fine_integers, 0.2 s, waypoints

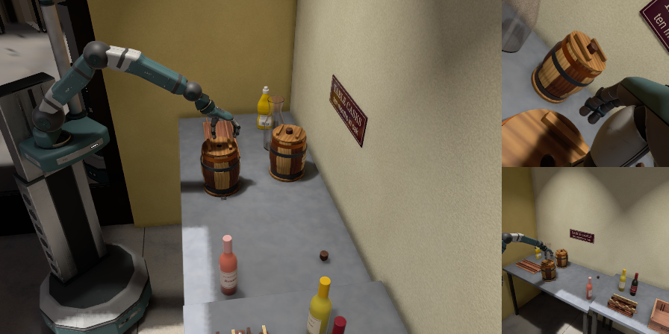R 555 465 263, 7 -4 -100, 67 74 2, 68, tips 16 6 125, 24 89 125, 7 88 125. Base. Camera 1565 -633 1169, -50 64 -58, 78 62 1
55541,46473,26327,10982,28566,-107,6805,1550,555,12501,2419,8884,12545,665,8834,12520,0,0,0

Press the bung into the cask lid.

54651,45520,27610,11051,28540,-166,6833,1543,504,12412,2423,8863,12546,670,8814,12518,-2,0,-2
